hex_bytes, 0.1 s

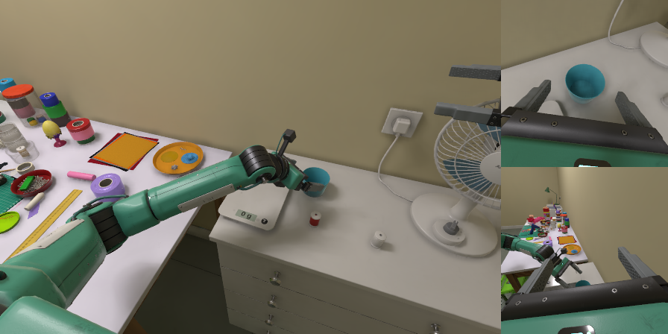R 362 218 446, -79 15 59, 55 -22 80, 110. L 158 534 550, 69 58 44, 53 0 -85, 110. Camera 625, 0 68 74, 100 0 0

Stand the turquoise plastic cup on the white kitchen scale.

8008008008008008000008038078DF7FB8097FA070
